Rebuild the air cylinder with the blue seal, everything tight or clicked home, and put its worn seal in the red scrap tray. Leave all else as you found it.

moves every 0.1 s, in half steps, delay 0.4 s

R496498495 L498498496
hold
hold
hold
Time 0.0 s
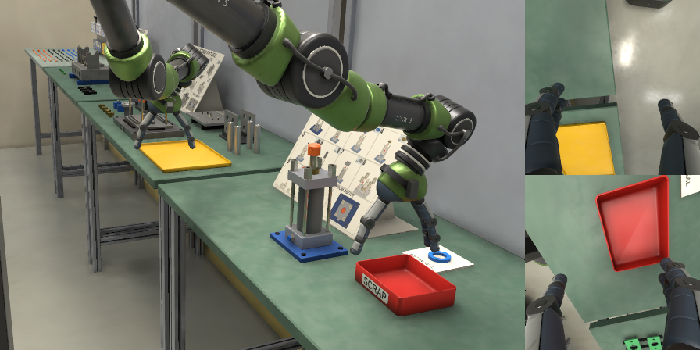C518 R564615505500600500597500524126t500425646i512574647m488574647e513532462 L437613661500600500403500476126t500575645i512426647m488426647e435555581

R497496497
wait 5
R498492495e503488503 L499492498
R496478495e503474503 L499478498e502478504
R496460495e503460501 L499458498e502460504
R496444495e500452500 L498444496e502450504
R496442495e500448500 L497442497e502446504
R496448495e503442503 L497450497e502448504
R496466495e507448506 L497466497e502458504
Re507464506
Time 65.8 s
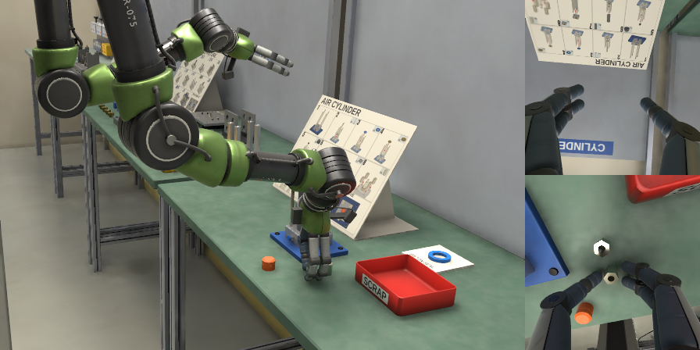C518 R530642533500600500527500404026t500478645i512521647m488520647e462560477 L511554638583540540457499590080t500549646i512452647m488452647e398562568

R497414499
R497388499
R500374500
R497368499
R500368500
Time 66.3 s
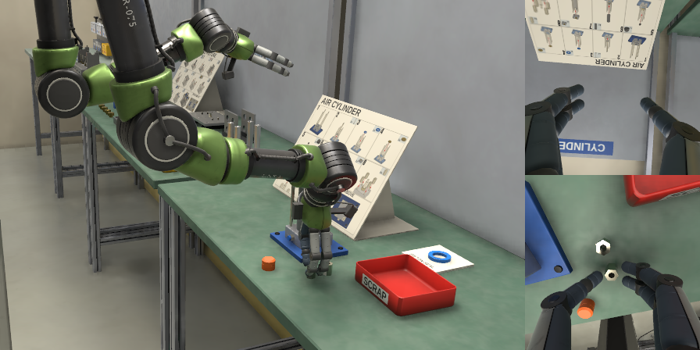C518 R530638533500600500527500404026t500478645i512521646m488521647e461560477 L511554638583540540457499590080t500549646i512452647m488452647e398562568

R501368502
R507370512500496500500
R514376527500494500500
R526392554500488500500
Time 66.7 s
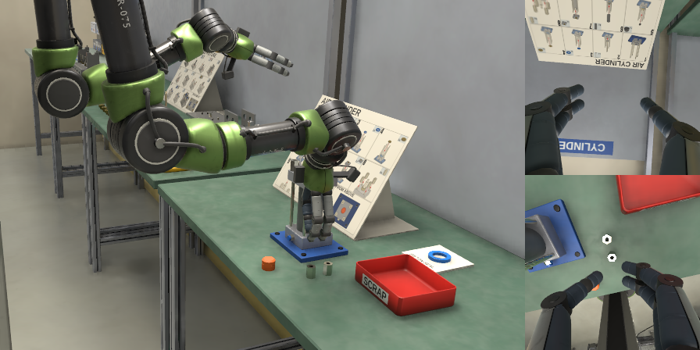C518 R530618533500600500527500404026t500478645i512521646m488521647e458561475 L511554637583540540457499590080t500549646i512452647m488452647e398562568

R538412577498482501500
R547436597498478501500
R550454609501474502500
R538468612501468502500
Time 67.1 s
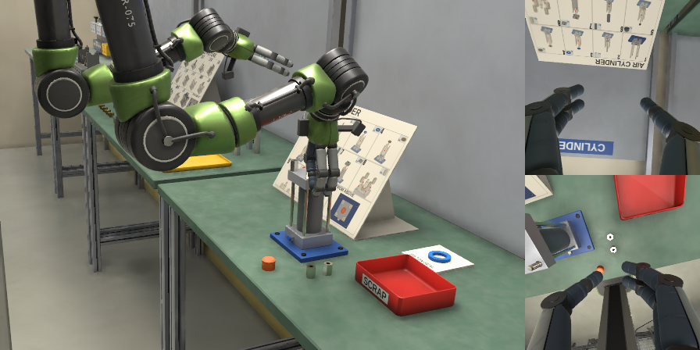C518 R531595535500600500528500404026t500478645i512521646m488521647e462560477 L511554637583540540457499590080t500549646i512452647m488452647e398562568

R522478610502462499500
R500488600502458499500
R482496589502456499500
R470502576502454499500
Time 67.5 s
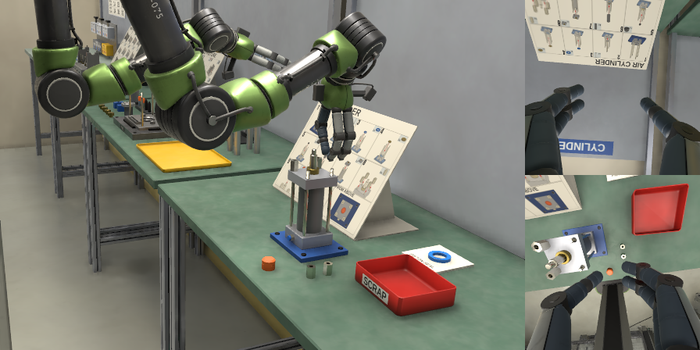C518 R539583550500600499540500408026t500478645i512521646m488521647e477553489 L511554638583540540457499590080t500549646i512452647m488452647e398562568

R466508572502456499500
R467524560502462499500
R473540549500470500500
R483556527500480500500
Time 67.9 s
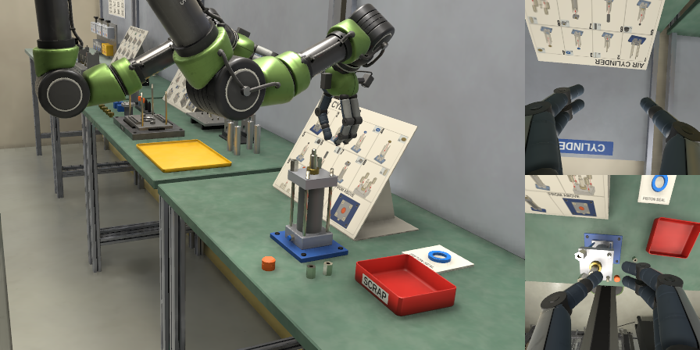C518 R541580569500600500560500420026t500478645i512521646m488521647e486545502 L511554638583540540457499590080t500549646i512452647m488452647e398562568

R492564512
R498566501
R498560496
R498540496
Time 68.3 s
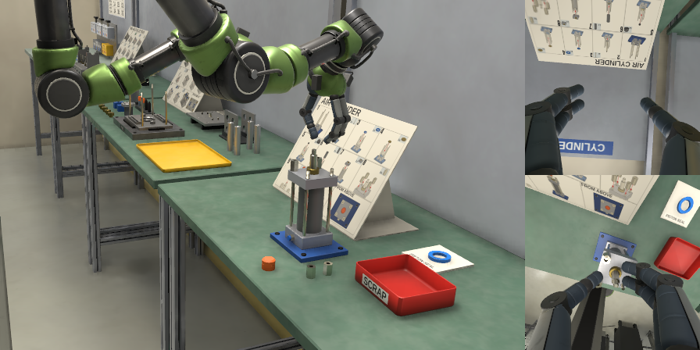C518 R536584580500600500578500437026t500478645i512521646m488521647e488540510 L511554638583540540457499590080t500549646i512452647m488452647e398562568

R497520497
hold
hold
hold
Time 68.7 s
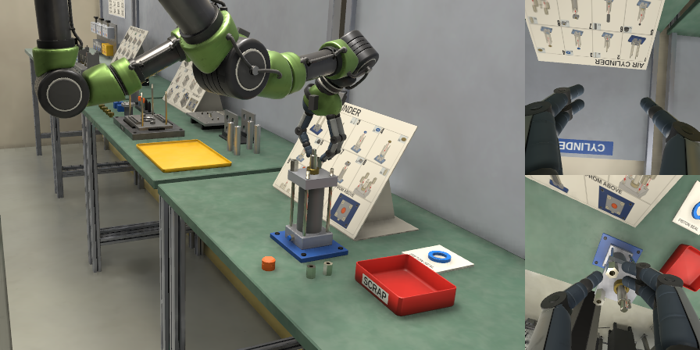C518 R535594582500600499580500441026t500478645i512521646m488521647e488539511 L511554638583540540457499590080t500549646i512452647m488452647e398562568

hold
hold
R525496507m500499500
R540494511t500509497i500494498m500493498
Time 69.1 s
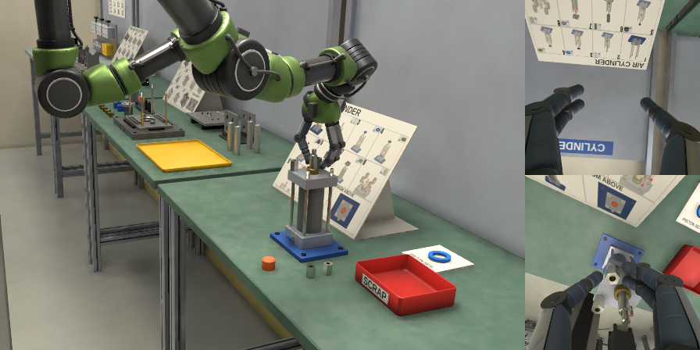C518 R535598582500600500580500441026t500478645i512521646m488521647e487539511 L511554638583540540457499590080t500549646i512452647m488452647e398562568

R517494479t500503500i500497500m500497500
R473498448t500507498i500495499m500494498
R443500475t500519492i500487496m500487495
R444502522500498500500t500534483i500479491m500479490
R503496542t500528485
R552498523t500512495i500479492m500491497
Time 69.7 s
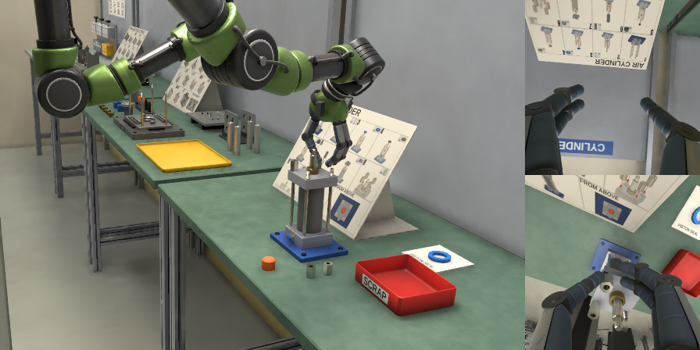C518 R539597583500600500580500441021t500480645i512518645m488517646e491535513 L511554638583540540457499590080t500549646i512452647m488452647e398562568

R542496477t500501501i500480493m500499501
R510496452t500503501i500489497m500508506
R477504482t500503500i500501501m500518509
R464506522t500501500i500505502m500519509
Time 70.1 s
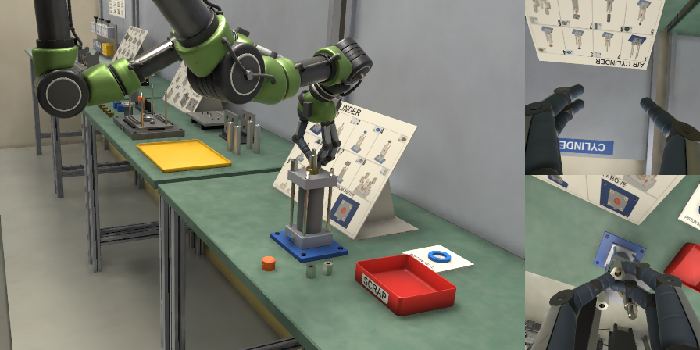C518 R532598583500600500580500441000t500495638i512521646m488502639e486540511 L510553637583540540457499590080t500549646i512452647m488452647e398562567

R506502534t500499501m500513505
R546496515500500500500i500499500m500507502
R535496471t500495502i500499500m500506502
R489498446i500501500m500505501
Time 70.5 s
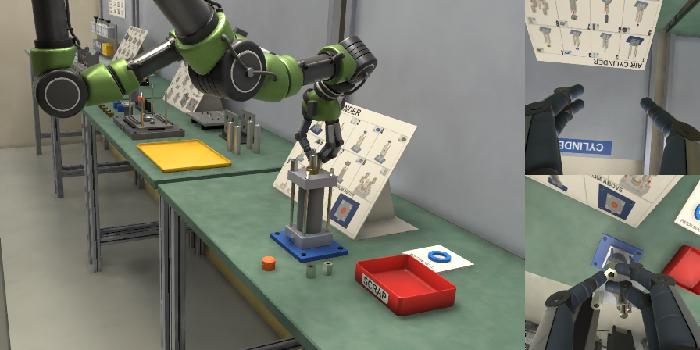C518 R534597581500600501581500441005t500485644i512513645m488501641e486541509 L510554639583540540457500590080t500549646i512452647m488452647e398562568

R451504478m500503500
R450502526t500507498m500501500
R504498544m500499500
R554496518t500501499
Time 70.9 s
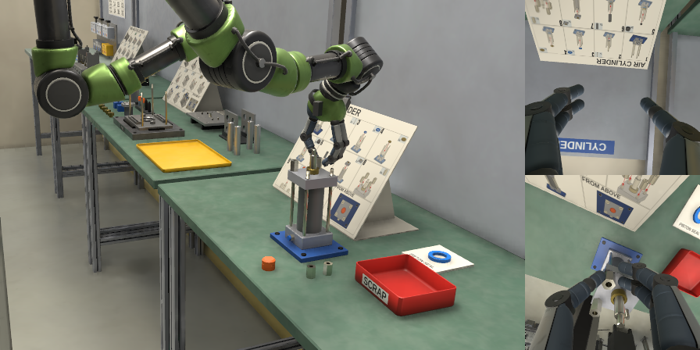C518 R538597583500600501581501441020t500479646i512516646m488515646e491536513 L510553636583540540457499590080t500549646i512452647m488452647e398562567

R541498469i500494499
R491500440
R448502475i500499500
R445502524t500507499
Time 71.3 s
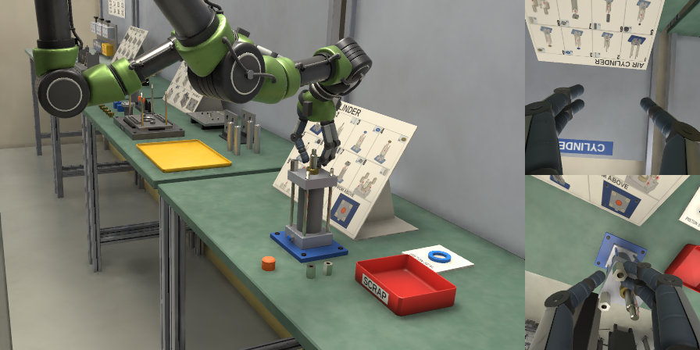C518 R533598584500600500581500441023t500481645i512523648m488519647e486539511 L511554637583540540457499590080t500549646i512452647m488452647e398562568

R501496543
R554498518
R544500470i500493498
R494500441t500499500
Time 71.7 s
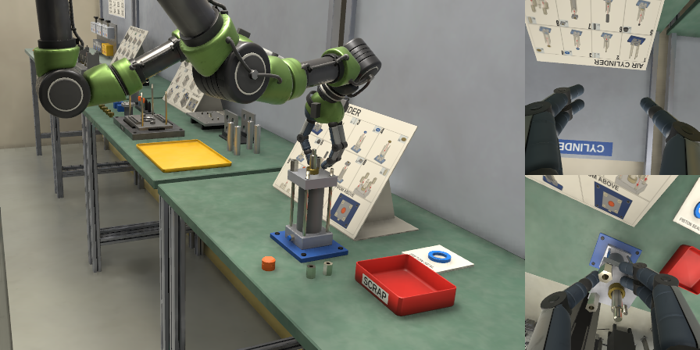C518 R535598580500600500581500441023t500478646i512517647m488518647e486541508 L511554639583540540457499590080t500549646i512452647m488452647e398562568

R450502476i500499500
R444502522t500507499
R501496543t500505499
R552496519t500502500
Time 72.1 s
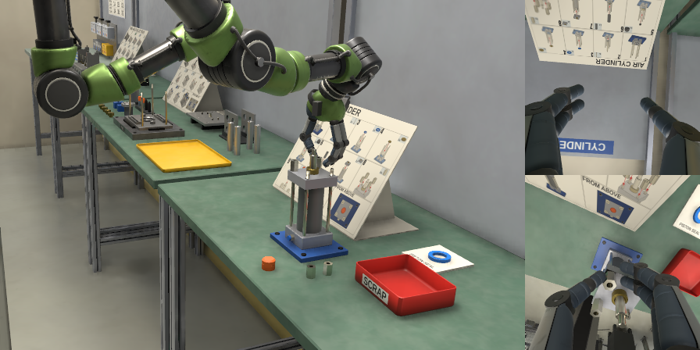C518 R538597583500600500581500441021t500480646i512518647m488518647e491536513 L510554637583540540457499590080t500549646i512452647m488452647e398562567

R542500471i500493498
R494500441i500498500
R450502476t500501499
R446502521t500506498
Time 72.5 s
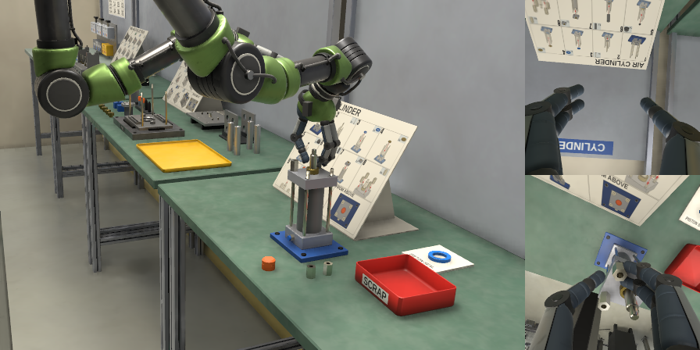C518 R532598584500600500581500441022t500482646i512523648m488518647e486539511 L510553637583540540457499590080t500549646i512452647m488452647e398562568

R501496541t500505499
R552498519t500501500i500497499
R542500471i500493498
R495500443i500498499
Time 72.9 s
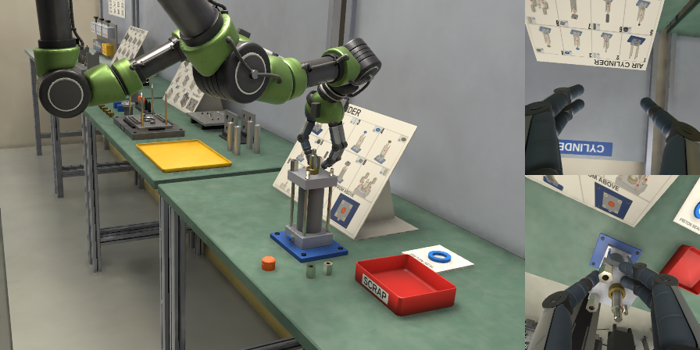C518 R535598580500600500581500441023t500478647i512517647m488518647e486541508 L511554639583540540457499590080t500549646i512452647m488452647e398562568

R450502476
R447502523t500506498
R501496541t500505499
R552496519t500501500
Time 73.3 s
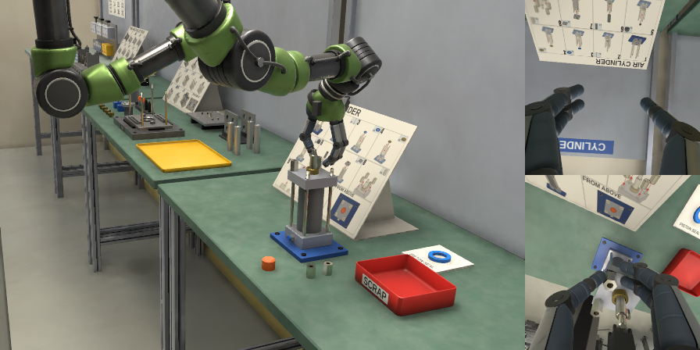C518 R538597583500600500581500441021t500480646i512518647m488518647e491536513 L510553637583540540457499590080t500549646i512452647m488452647e398562567

R542498471i500493498
R494500441i500498499
R450502476
R442502521t500507498
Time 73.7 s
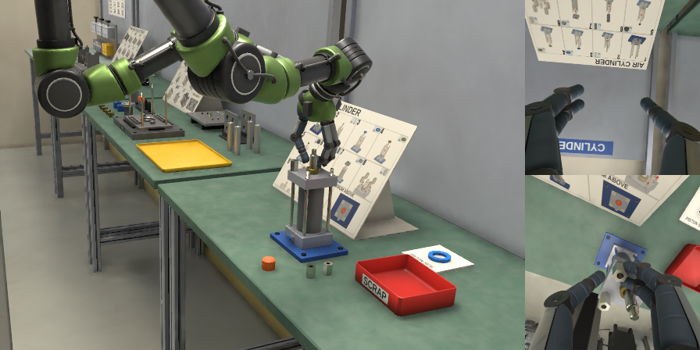C518 R532598584500600500581500441022t500481645i512523648m488518647e486539511 L510553637583540540457499590080t500549646i512452647m488452647e398562568

R477496532
R513498505t500501500i500497500
R526500489i500490498
R519500489i500492498
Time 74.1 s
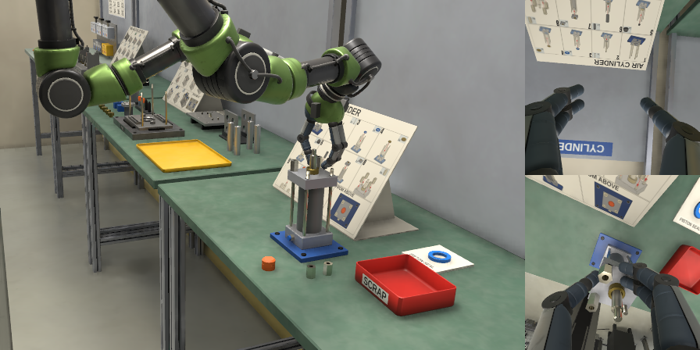C518 R535598580500600500581500441023t500478647i512517646m488518647e486541508 L511554639583540540457499590080t500549646i512452647m488452647e398562568

Ri500498500
hold
hold
Rt500500499i500501500
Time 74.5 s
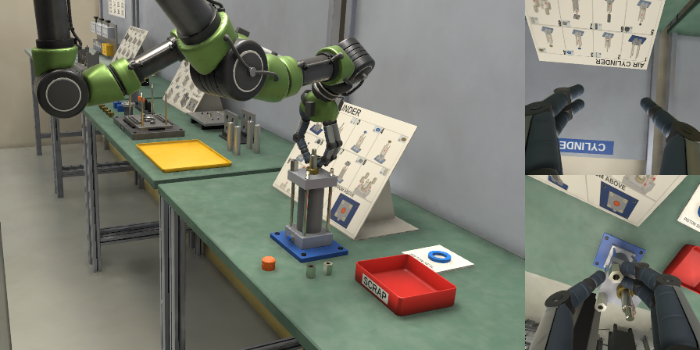C518 R534598582500600500581500441020t500482646i512519647m488518647e487539511 L511554637583540540457499590080t500549646i512452647m488452647e398562567

R498498496
R498498496t500501499
hold
R498498496t500501500
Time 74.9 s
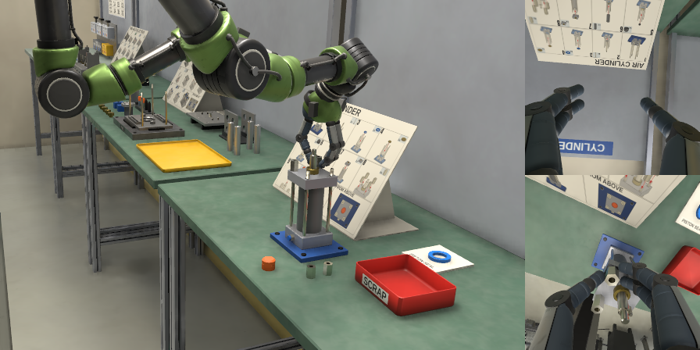C518 R535598582500600500581500441019t500481646i512517647m488518647e488539511 L511554638583540540457499590080t500549646i512452647m488452647e398562568

hold
hold
R523496507
R538496512
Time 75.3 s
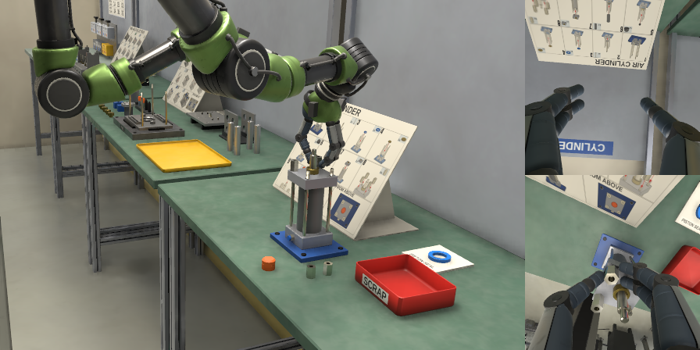C518 R535598582500600500581500441020t500481645i512518647m488518647e487539511 L511554638583540540457499590080t500549646i512452647m488452647e398562568

R516496482t500502500
R473500448
R443500475t500504499
R444502522t500508498
R502496545
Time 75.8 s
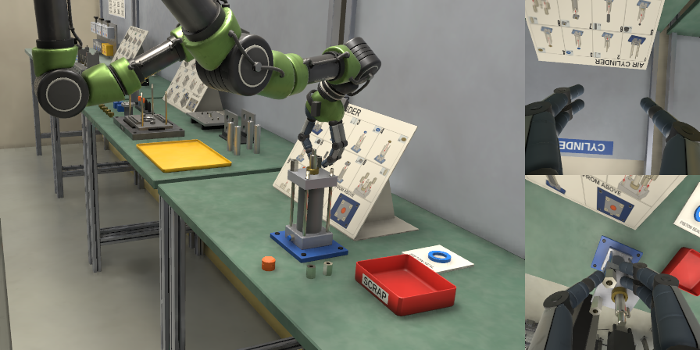C518 R538597583500600500581500441021t500480646i512518647m488518647e490536512 L510554638583540540457499590080t500549646i512452647m488452647e398562568

R553500521t500501500
R542500471500500500500t500499500i500493498
R491500440
R449502474i500499500
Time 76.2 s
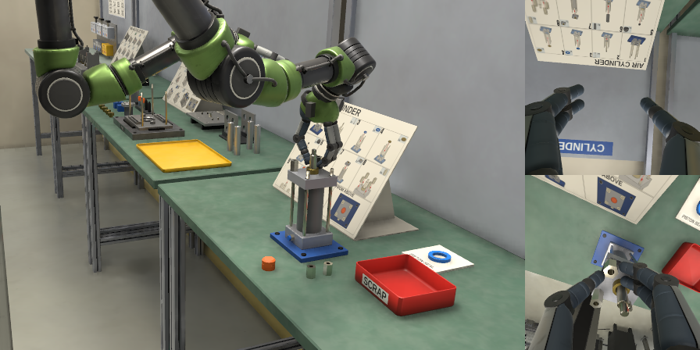C518 R533597581500600500581500441020t500482646i512519647m488518647e485542509 L511554638583540540457499590080t500549646i512452647m488452647e398562568

R446502521
R501496543t500505499
R552498519t500501500
R542500471i500493498
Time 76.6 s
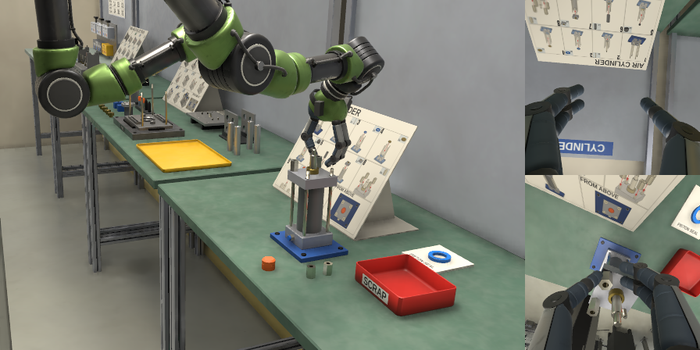C518 R537597582500600501581500441025t500476647i512518646m488518647e489539510 L511554638583540540457499590080t500549646i512452647m488452647e398562568

R492500442i500497499
R449500474i500499500
R446502521t500507498
R501496541
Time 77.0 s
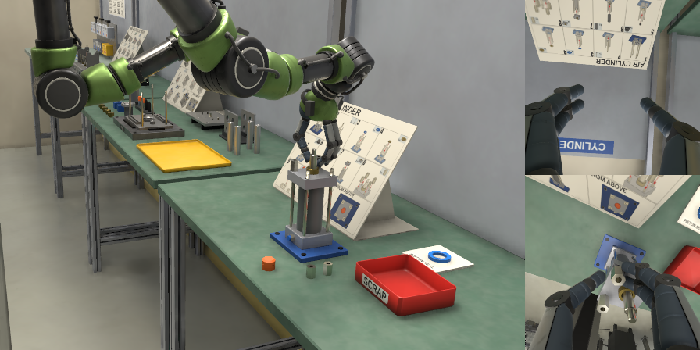C518 R535597584500600500581500441020t500482645i512520647m488518647e489537513 L510553637583540540457499590080t500549646i512452647m488452647e398562567

R552498519t500501500
R542500471i500493498
R492500442i500498499
R449502474
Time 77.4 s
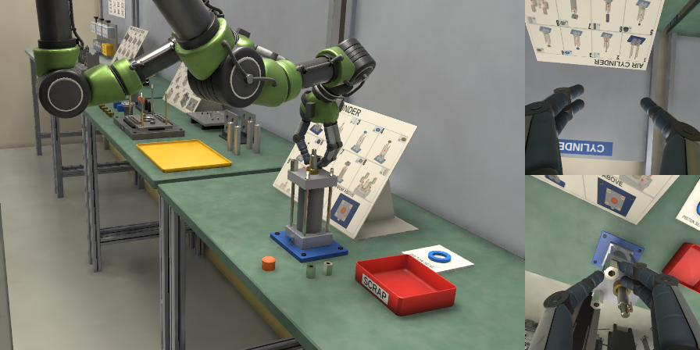C518 R533597582500600500581500441021t500480646i512519647m488518647e485542509 L511554638583540540457499590080t500549646i512452647m488452647e398562568

R446502521t500507498
R501496541
R552498519
R542500471t500500501i500493499
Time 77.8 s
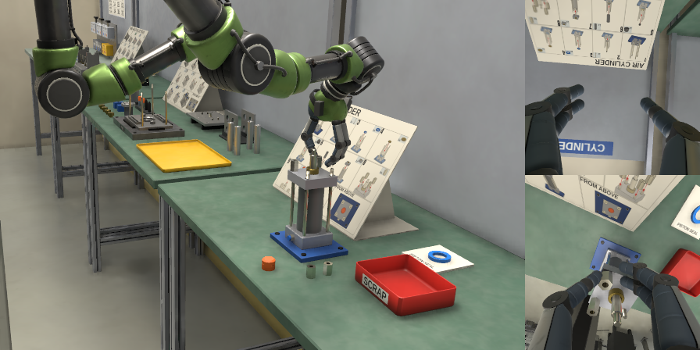C518 R537597582500600501581500441025t500475647i512517647m488518647e489539510 L511554638583540540457499590080t500549646i512452647m488452647e398562568

R492500442t500500501i500498500
R449500474t500502500
R446502521t500507498
R501496543t500505498
